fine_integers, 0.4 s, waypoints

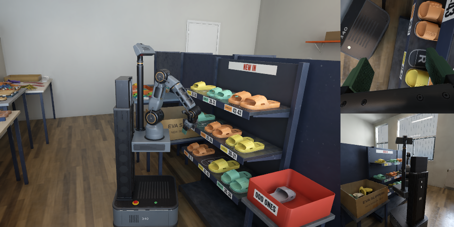R 319 -46 811, -10 52 -85, 74 61 28, 92. Base. Camera 86 -1603 1375, 5 96 -27, 100 -5 3
31892,-4552,81056,-10913,-25306,-6475,9173,0,0,0

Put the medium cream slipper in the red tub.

28101,10395,86148,-14006,-24761,-3576,9173,-1,0,-1
